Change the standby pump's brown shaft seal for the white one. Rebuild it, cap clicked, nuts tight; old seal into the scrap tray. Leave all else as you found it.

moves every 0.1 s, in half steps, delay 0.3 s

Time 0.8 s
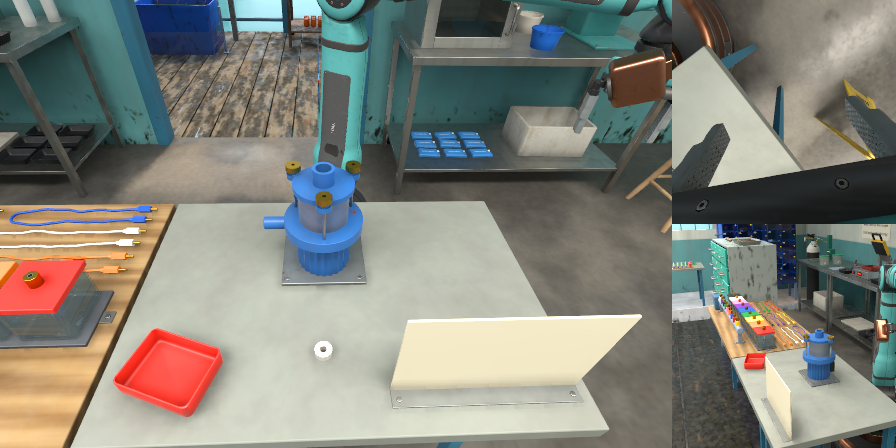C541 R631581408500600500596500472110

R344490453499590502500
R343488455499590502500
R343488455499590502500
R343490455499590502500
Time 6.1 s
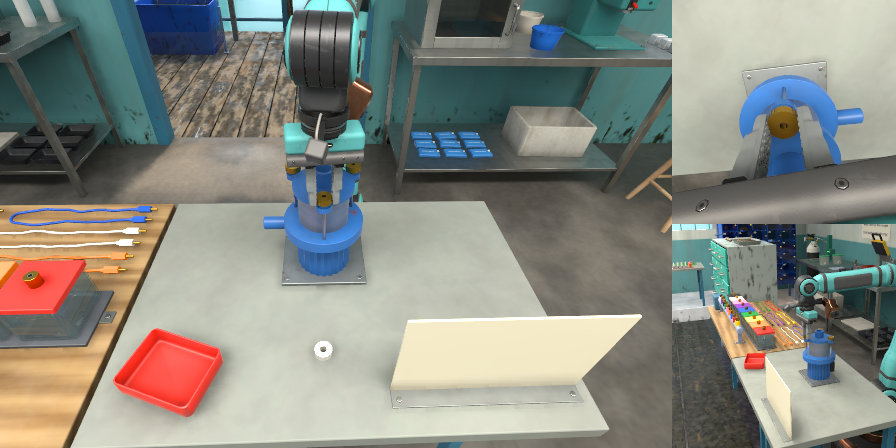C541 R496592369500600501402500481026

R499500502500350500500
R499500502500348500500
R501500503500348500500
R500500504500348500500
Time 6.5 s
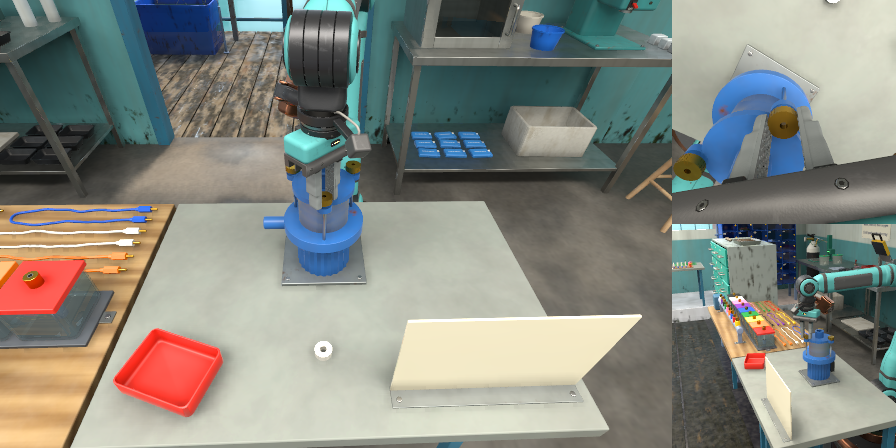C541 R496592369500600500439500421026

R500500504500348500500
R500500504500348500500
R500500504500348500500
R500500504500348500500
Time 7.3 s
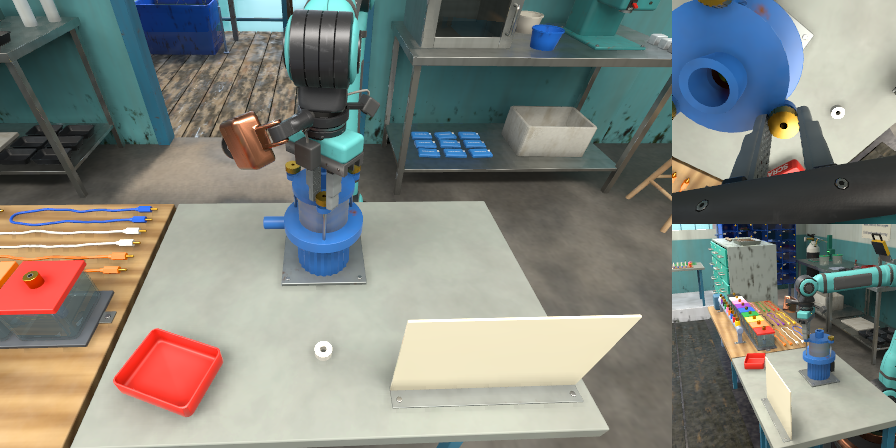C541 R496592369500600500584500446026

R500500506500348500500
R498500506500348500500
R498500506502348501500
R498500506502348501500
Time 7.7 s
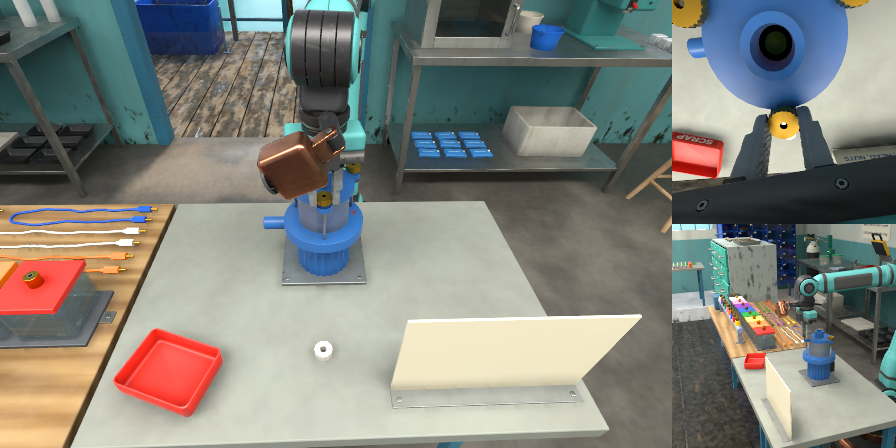C541 R496592369500600500596500526026

R498500506502348501500
R498500506502348501500
R496500505502346501500
R496500505502346501500
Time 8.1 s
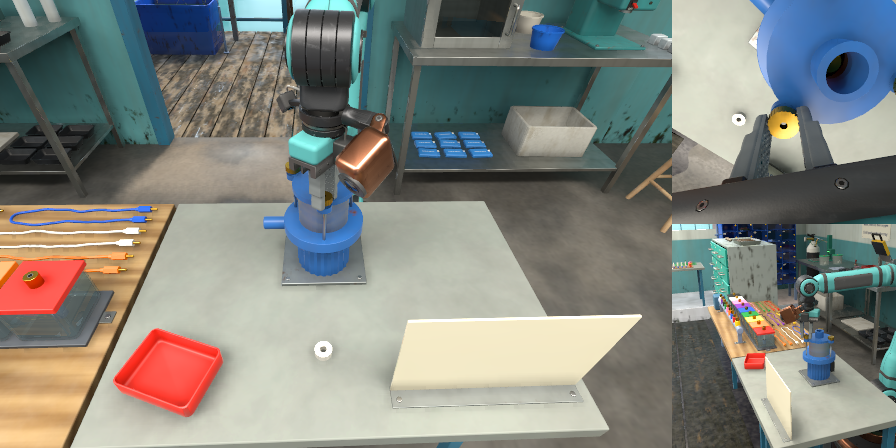C541 R497592369500600499545500589026

R496500505502348501500
R496500505502348501500
R497500503502348501500
R497500503502372501500
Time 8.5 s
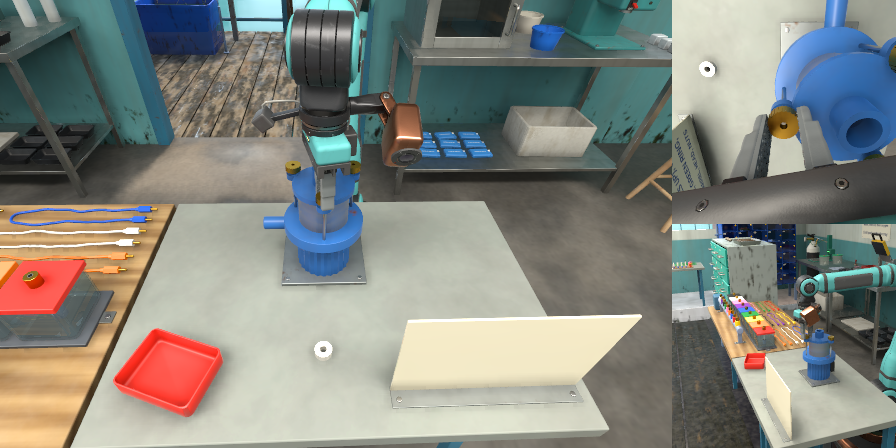C541 R497592369500600500464500593026

R497500503500416500500
R497500503500484500510
R497500503501552503500
R499498502502602501500
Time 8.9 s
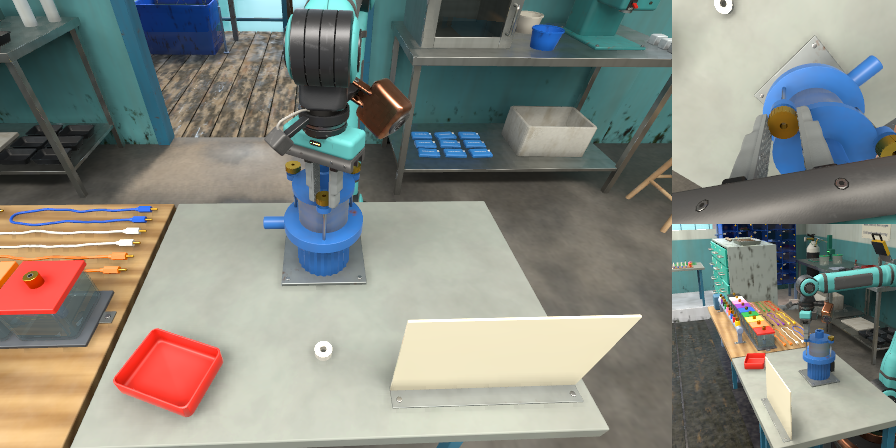C541 R496592369500600500409500541026

R499498502500630500500
R501498503500640500500
R499498502500642500500
R501498503500644500500
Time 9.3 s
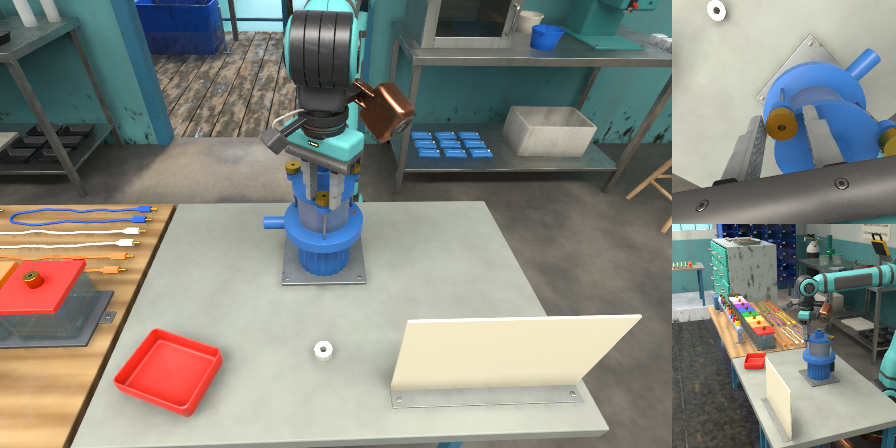C541 R496592369500600500422500562036

R499498502499644502500
R501498503499644502500
R499498502499644502500
R501498503497642501500
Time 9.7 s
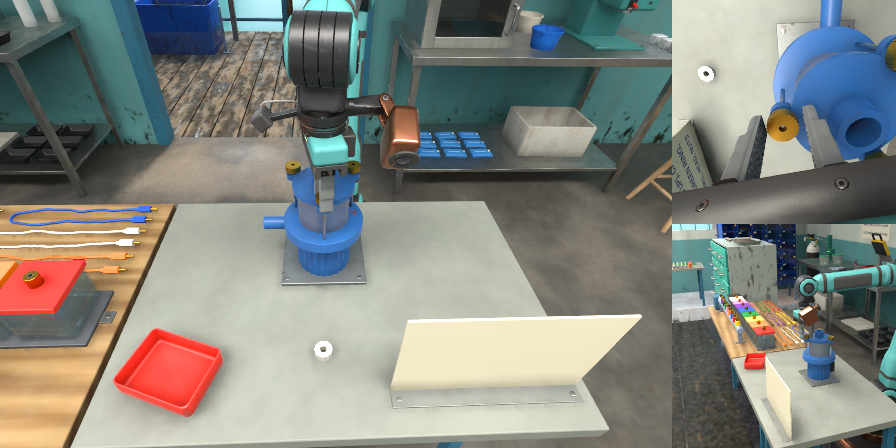C541 R496592369500600501488499599036

R499498502497642501500
R501498503498642499500
R499498502500644500500
R499498502500644500500
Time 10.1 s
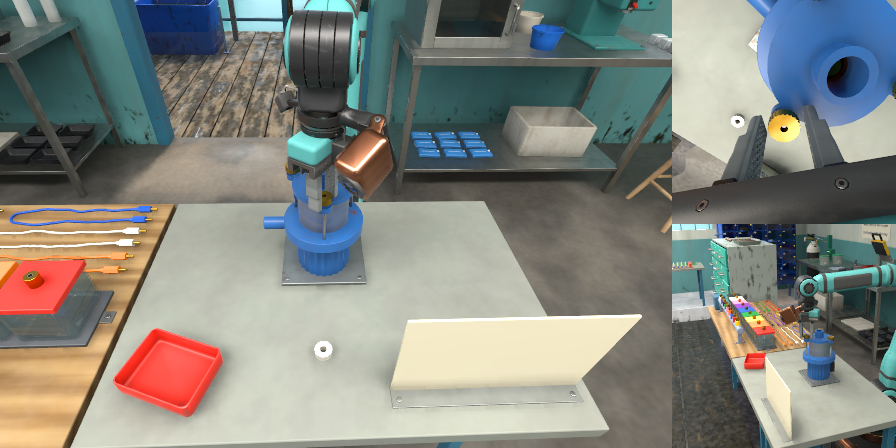C541 R496592369500600501562500579036

R499498502499644502500
R501498503499644502500
R501498503499644502500
R501498503500644500500
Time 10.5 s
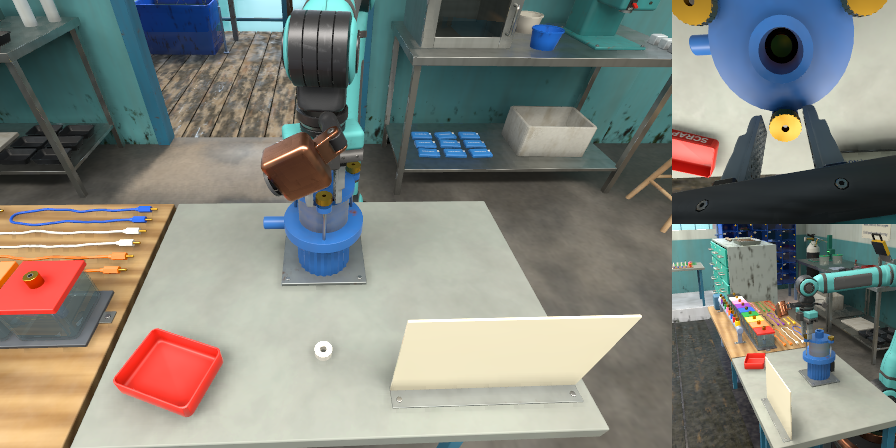C541 R496592369501600500599499512036

R499498502500642500500
R499498502500642500500
R499498502500642500500
R502498501500644500500
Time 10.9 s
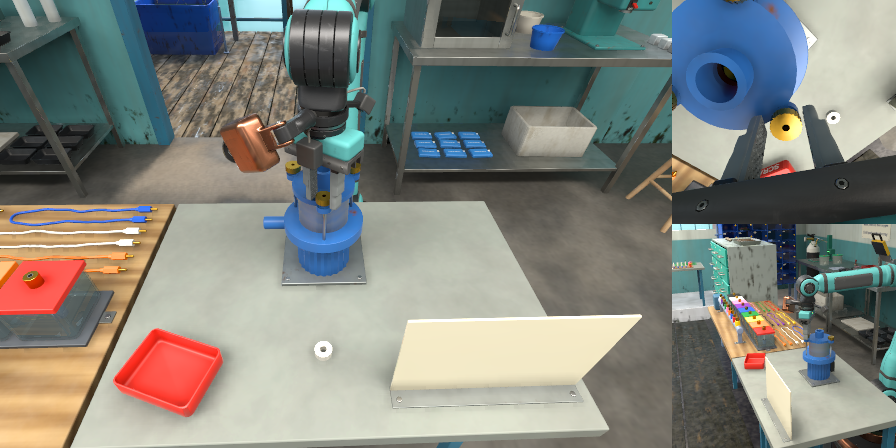C541 R496592369500600500584500446036

R502498501500644500500
R502498501502620501500
R499498502502578501500
R499498502500514500479
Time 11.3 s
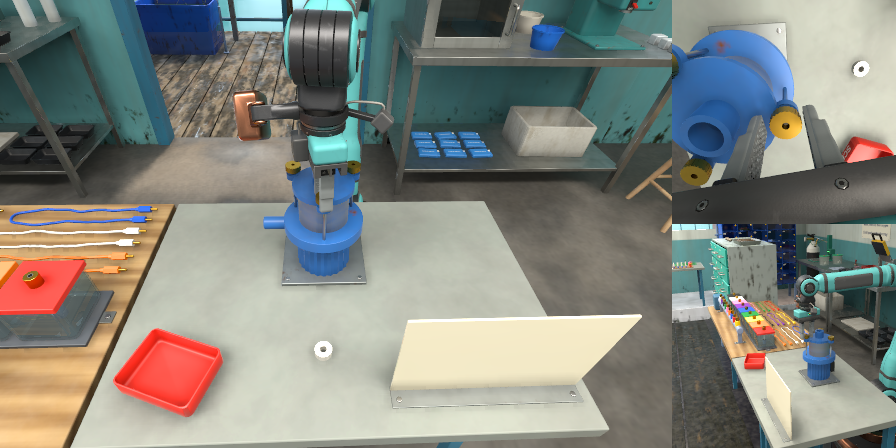C541 R496592369500600499512499401036

R499498502500444500500
R499498502500392500500
R500498504500362500500
R500498504500350500500
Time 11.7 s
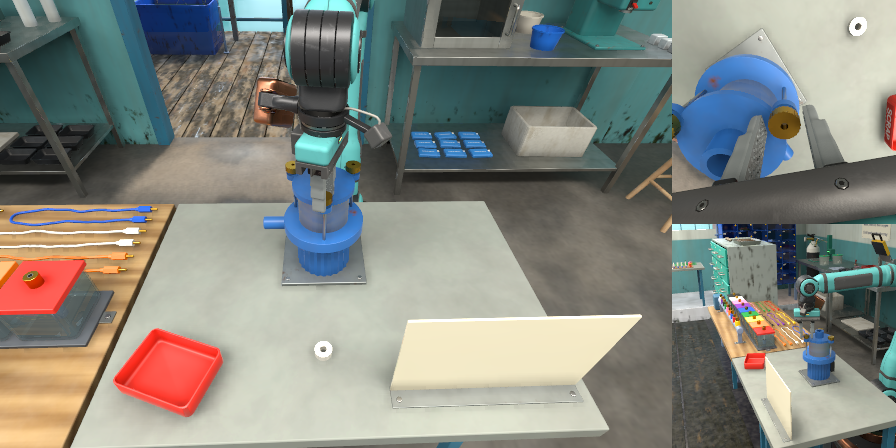C541 R496592369500600500474500403027

R500498504500346500500
R500498504500346500500
R500498504500346500500
R500498506500346500500
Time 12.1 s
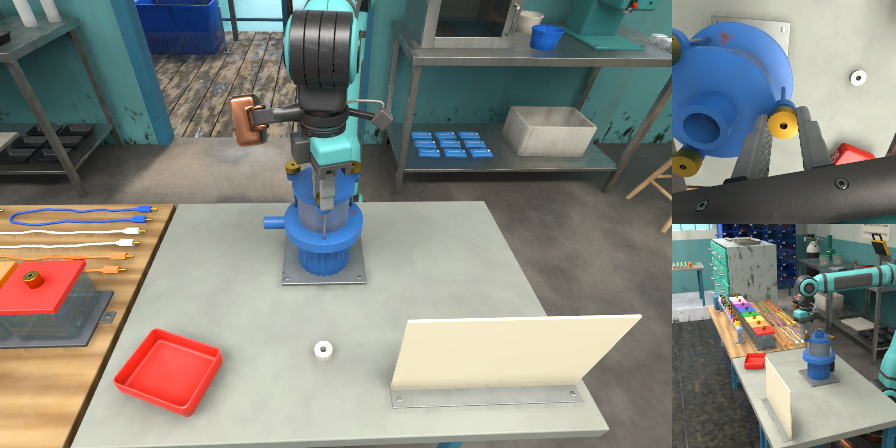C541 R496592369500600500544500410024

R500498506500346500500
R500498506500346500500
R500498506500348500500
R499498508502348501500
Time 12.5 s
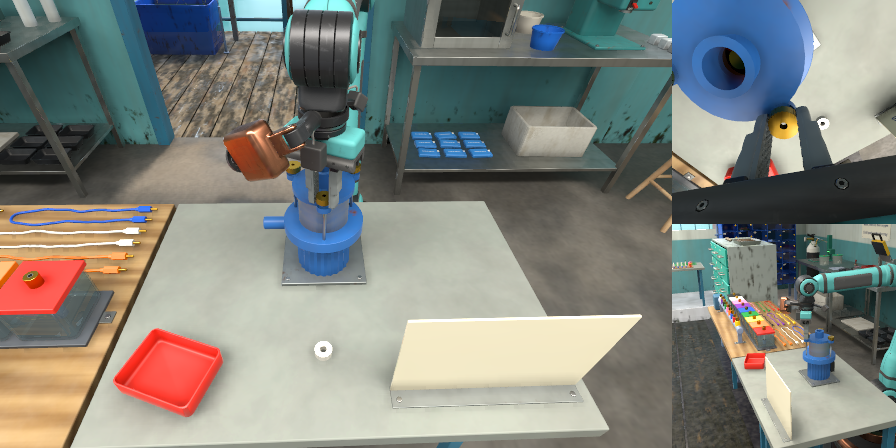C541 R496592369500600500596500472024

R497498507502346501500
R497498507502346501500
R497498507502346501500
R498498506502346501500
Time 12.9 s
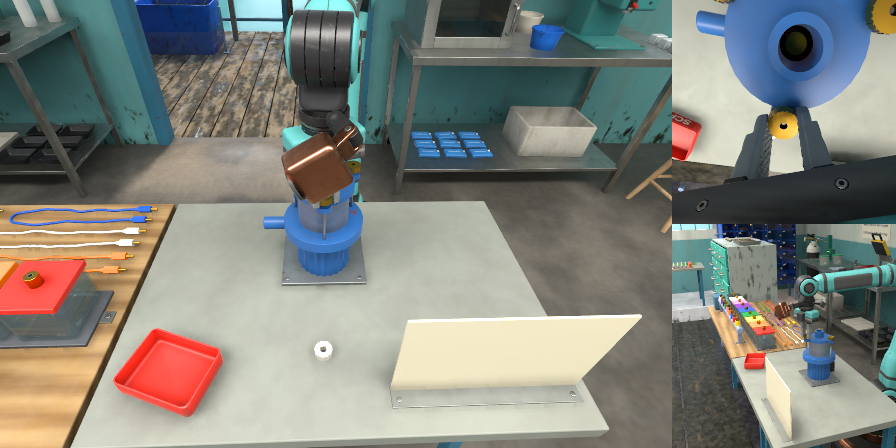C541 R496592369500600500586500551024

R496498505502346501500
R496498505500346500500
R496498505500348500500
R496498505500348500500
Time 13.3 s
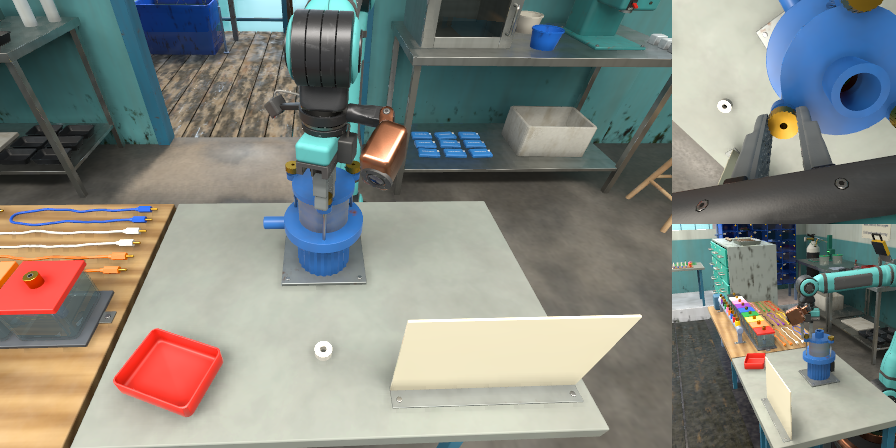C541 R497592369500600500519500598024

R496498505500346500500
R497498503500370500500
R497498503500414500500
hold
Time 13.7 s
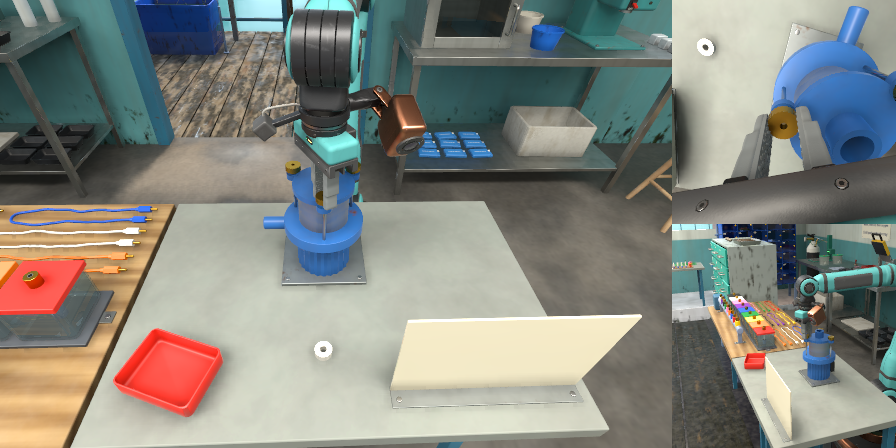C541 R497592369500600500441500581024

hold
hold
hold
R499498502500500500500
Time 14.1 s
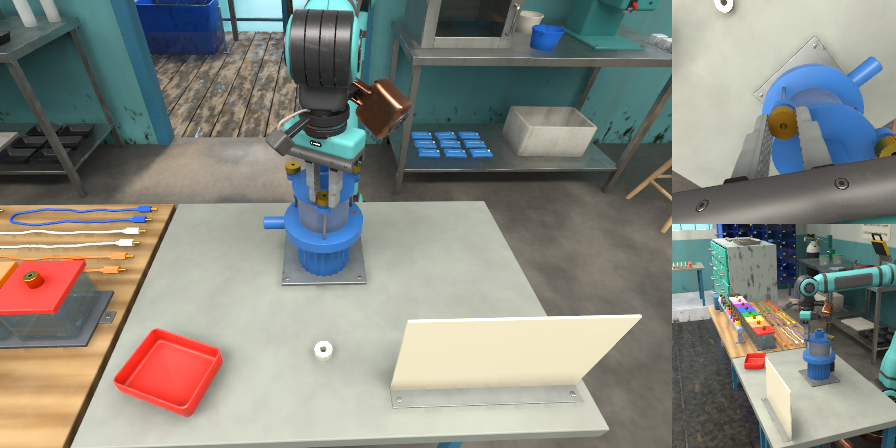C541 R496592369500600500411500545024

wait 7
R499498502500508500511
R499498502500544500500
R497498501500586500500
R497498501499622502500
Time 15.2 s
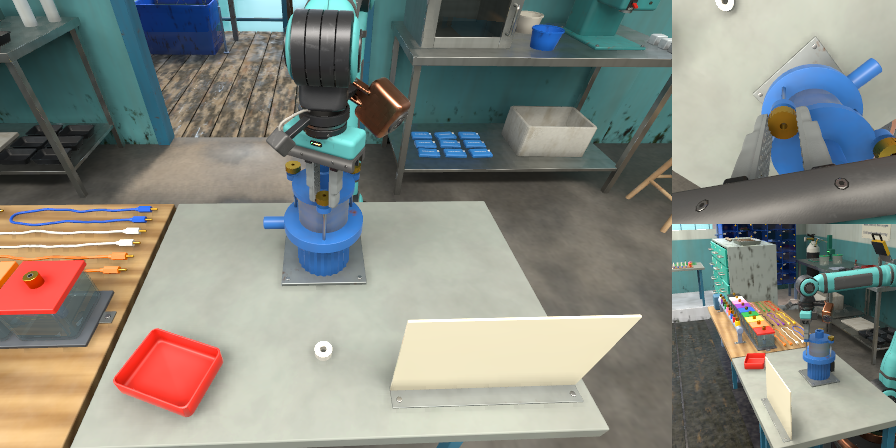C541 R496592369500600500410500544024

R499498502499642502500
R499498502500648500500
R501498503500652500500
R499498502498652499500
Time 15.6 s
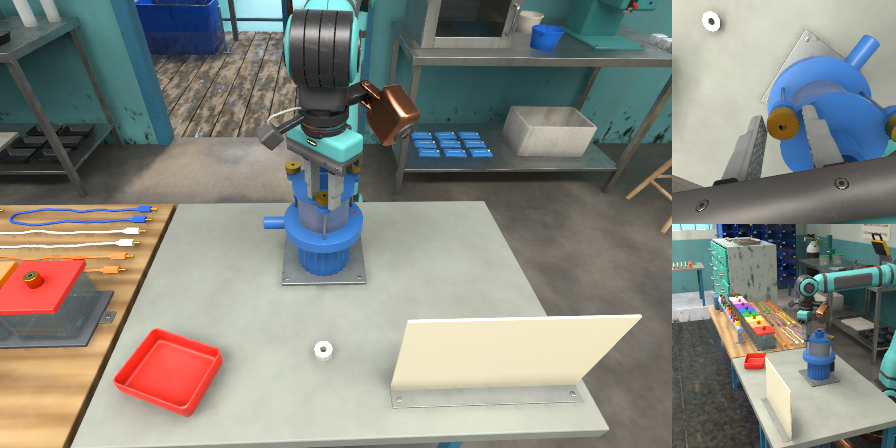C541 R496592369500600500431500573035

R501498503499652502500
R501498503497652501500
R501498503500652500500
R499498502498652499500
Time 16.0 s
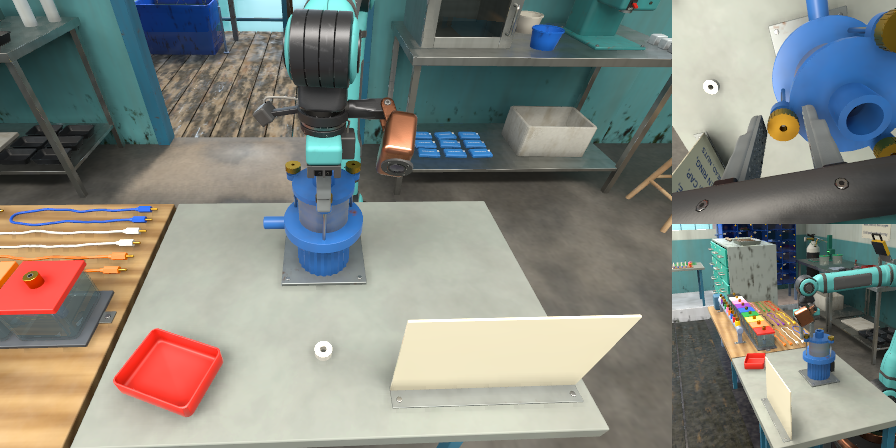C541 R496592369500600501506499600035

R499498502500652500500
R499498502499652502500
R499498502499652502500
R501498503499652502500
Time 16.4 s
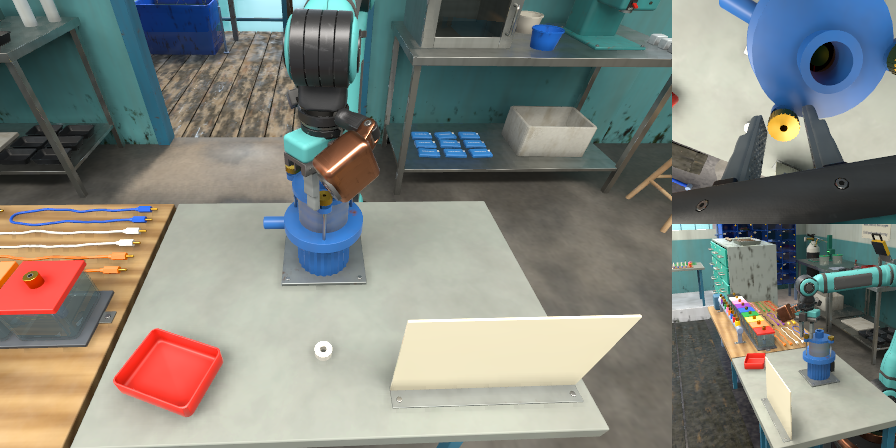C541 R496592369500600500571499570035

R501498503500652500500
R501498503500652500500
R499498502500652500500
R499498502500652500500
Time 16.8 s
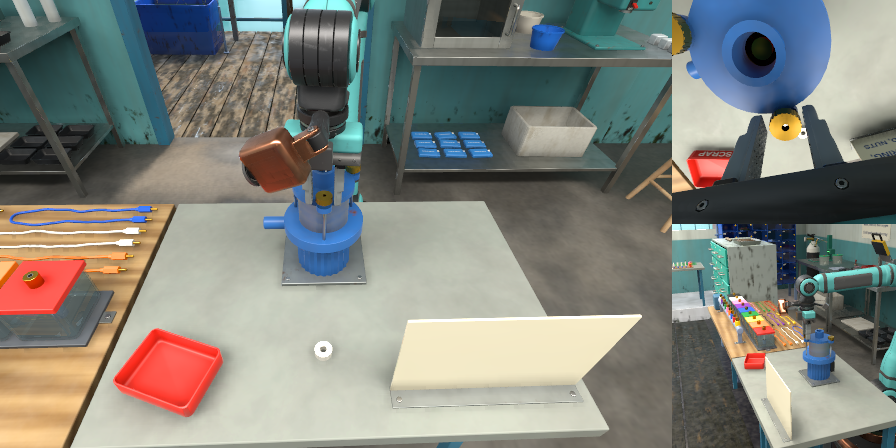C541 R496592369500600500599500484035

R499498502502652501500
R499498502502652501500
R499498502502652501500
R501498503500652500500
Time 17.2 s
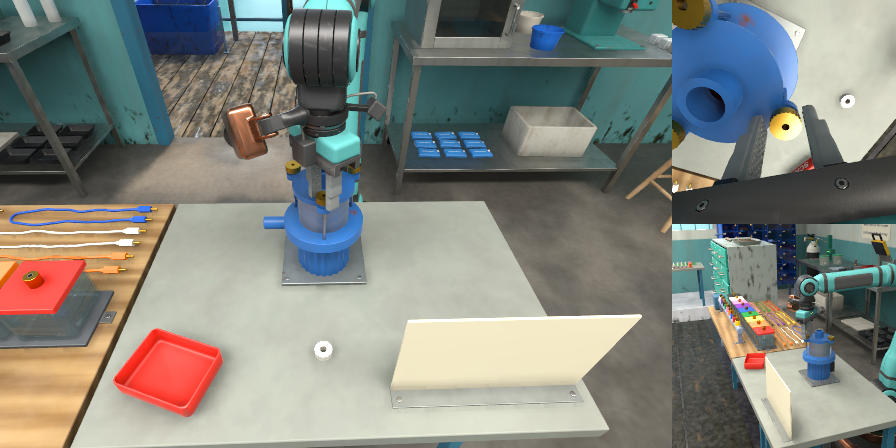C541 R496592369500600499555499416035

R501498503500652500500
R501498503500652500500
R499498502500646500500
R499498502500610500500
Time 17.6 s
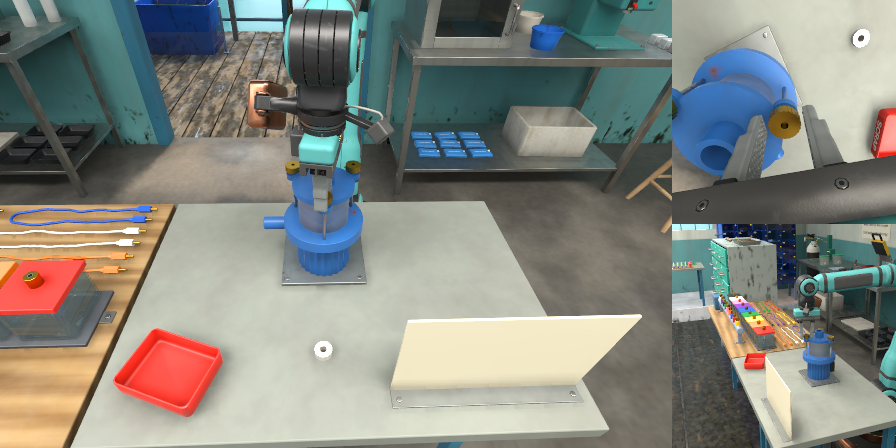C541 R496592369500600500485500401035

R499498502500560500480
R499498502501486498500
R501498503501422498500
R500498500500376500500
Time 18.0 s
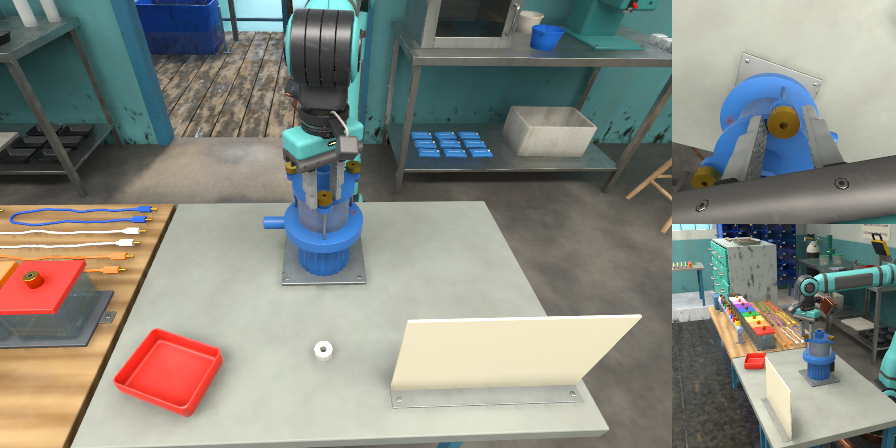C541 R496592369500600500414499449035

R499498502500356500500
R501498503500350500500
R501498503500348500500
R501498503500348500500
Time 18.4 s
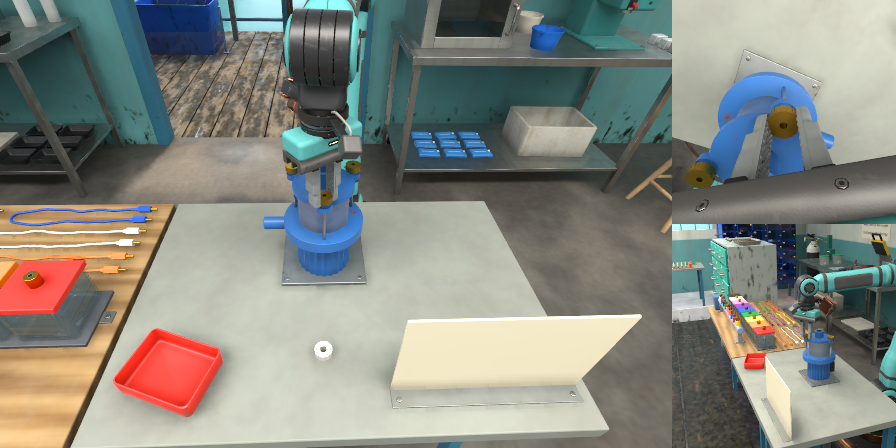C541 R496592369500600500428500431024

R501498503500348500500
R502498505500348500500
R502498505500348500500
R502498505500348500500
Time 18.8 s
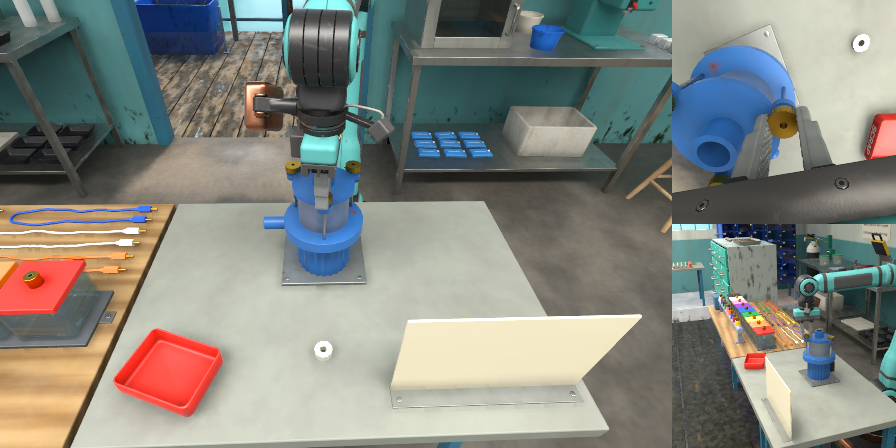C541 R496592369500600500502500400024

R501498507500348500500
R501498507500348500500
R500498506500348500500
R500498506500348500500
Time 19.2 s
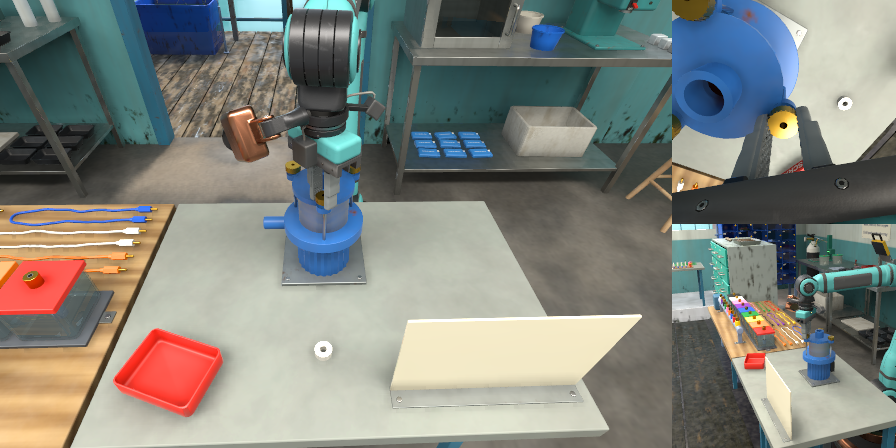C541 R496592369500600500575500434024

R499498508502348501500
R499498508502348501500
R497498507502348501500
R497498507502348501500
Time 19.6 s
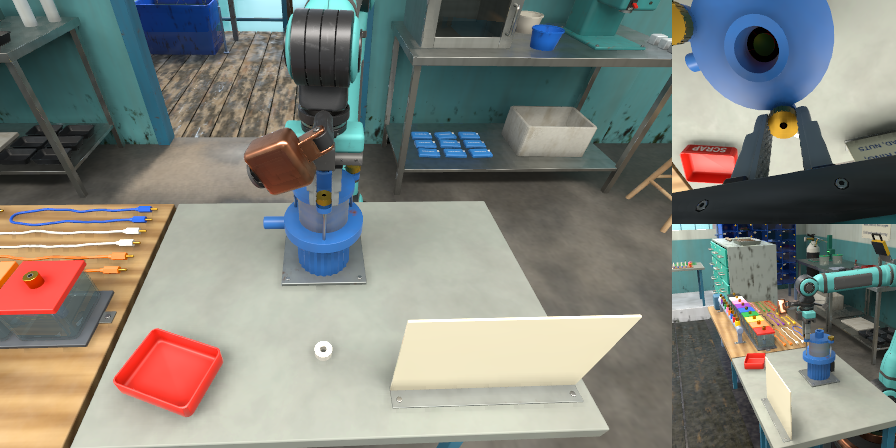C541 R496592369500600499599500511024

R497498507502348501500
R495498507502348501500
R496498505502348501500
R496498505502348501500
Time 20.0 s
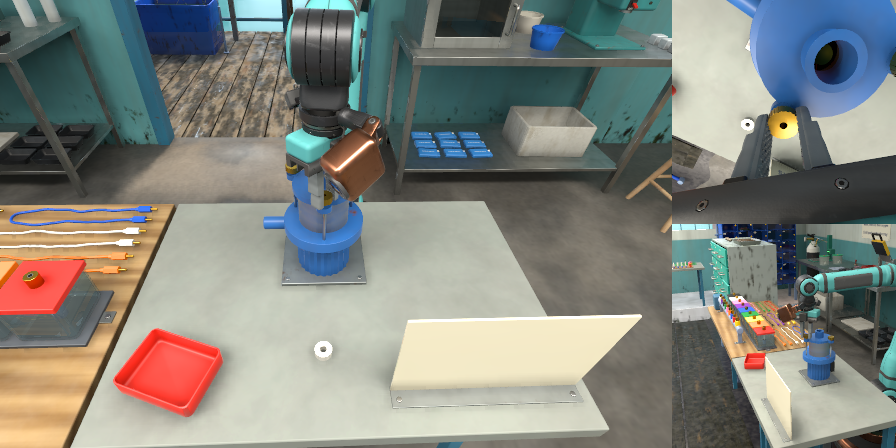C541 R497592369500600499559500581024

R496498505501348503500
R496498505501346503500
R497498503501352503500
R497498503500390500500
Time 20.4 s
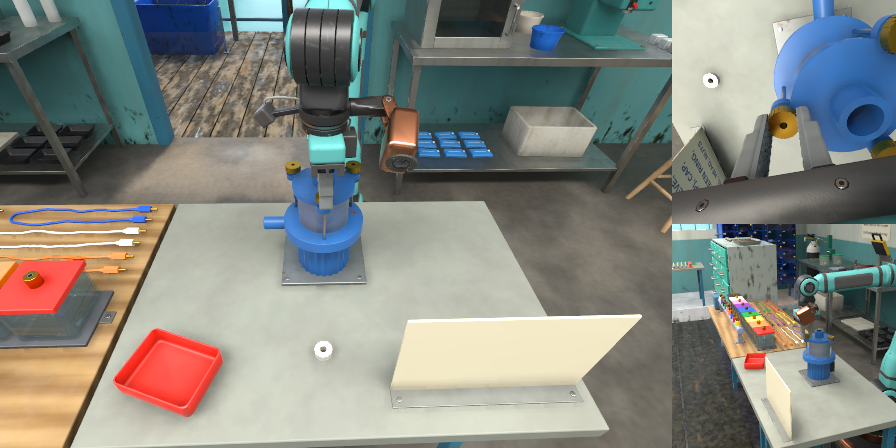C541 R497592369501600500480500598024

R497498503500440500511
R497498503499512502500
R497498501501574503500
R499498502501616503500
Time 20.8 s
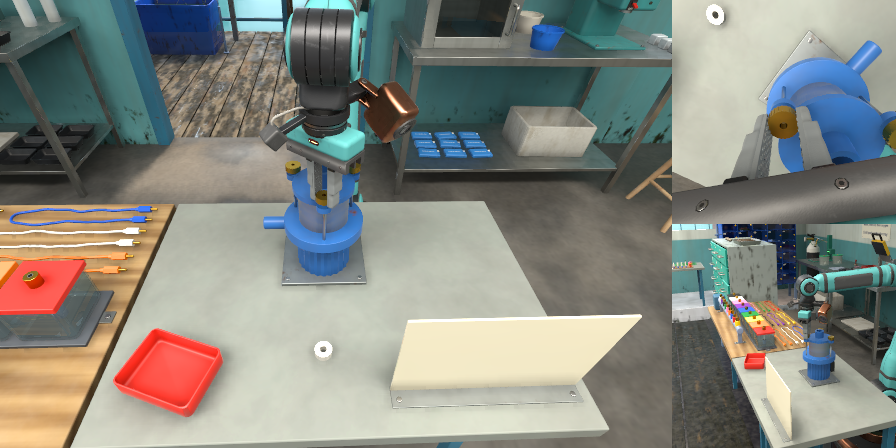C541 R497592369500600500416500555024

R499498502500636500500
R499498502498642499500
R499498502498642499500
R501498503500642500500
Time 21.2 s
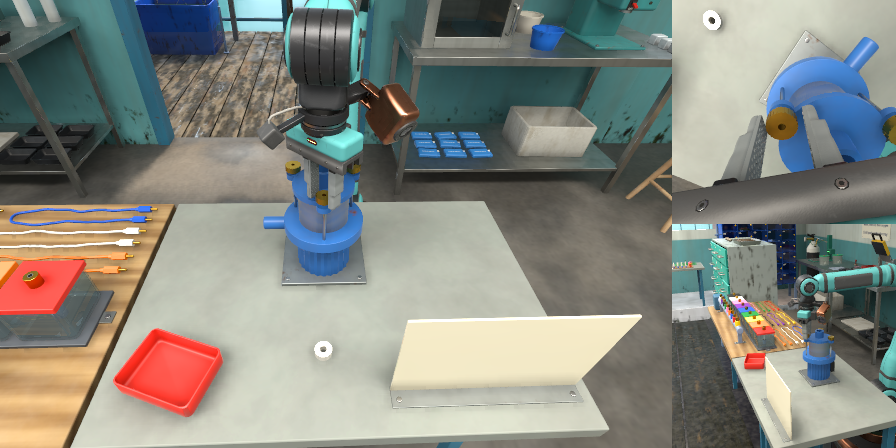C541 R496592369500600500430499571035

R501498503500644500500
R501498503500644500500
R499498502499644502500
R499498502499644502500
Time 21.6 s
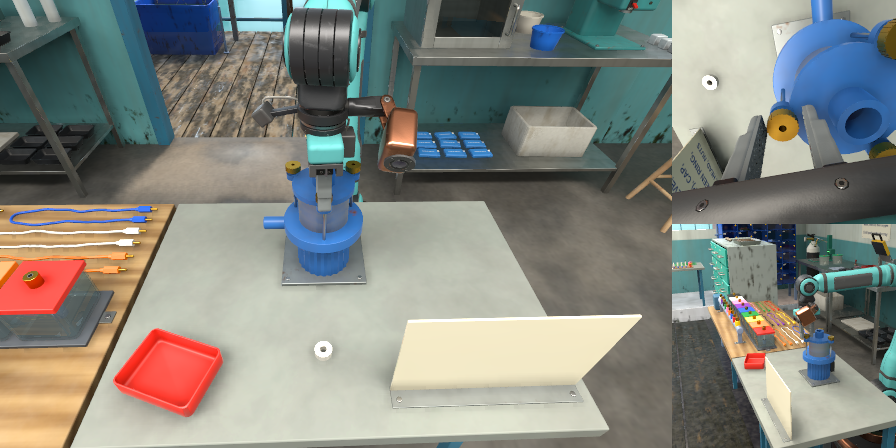C541 R496592369500600500500500600035

R499498502499644502500
R499498502497642501500
R501498503497642501500
R501498503500642500500
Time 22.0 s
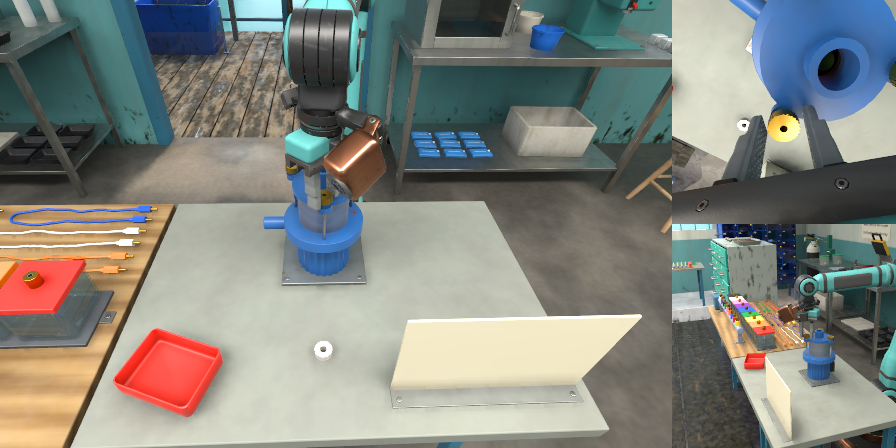C541 R496592369500600501571499571035

R501498503500644500500
R500498500500644500500
R500498500499644502500
R499498502500644500500
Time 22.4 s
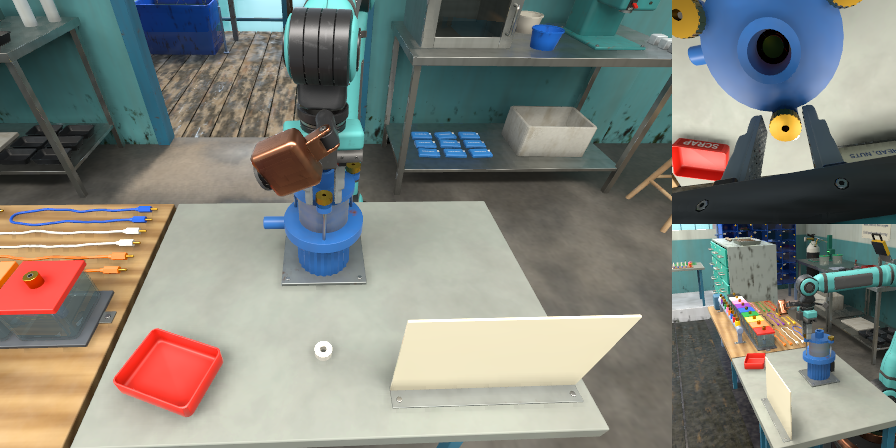C541 R496592369500600500600500500035

R501498503500644500500
R501498503500644500500
R499498502502642501500
R499498502502642501500
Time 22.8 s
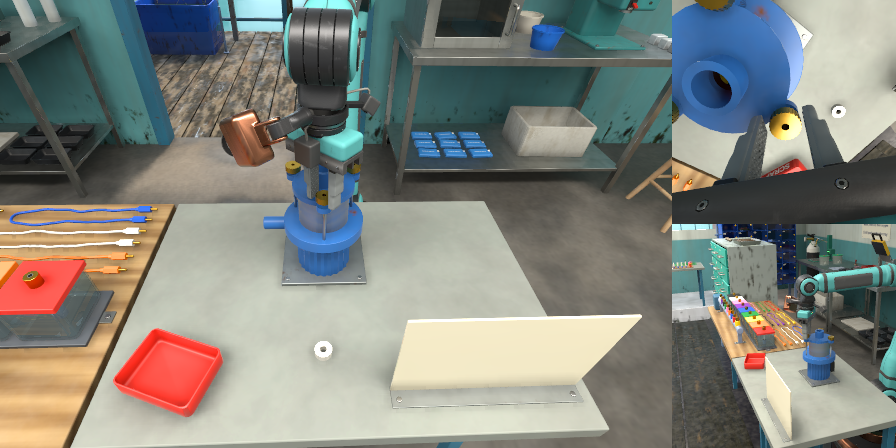C541 R496592369500600500571500429035

R499498502502638501500
R501498503500604500500
R501498503500562500500
hold
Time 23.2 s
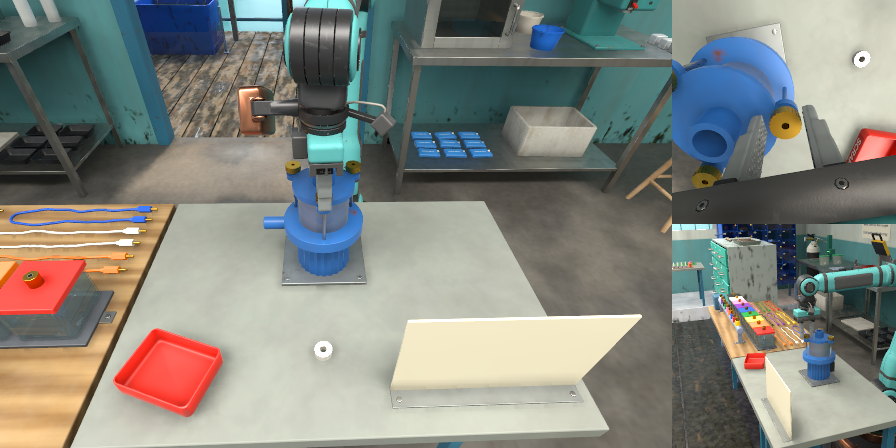C541 R496592369500600500500500400035

hold
hold
hold
R499498502500456500480
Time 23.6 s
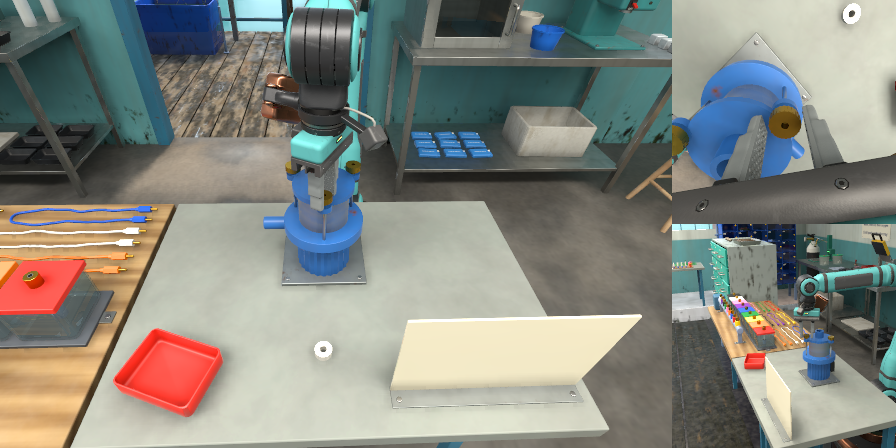C541 R496592369500600500456500410035

R499498502500412500500
R499498502500376500500
R500498504500362500500
R500498504500358500500
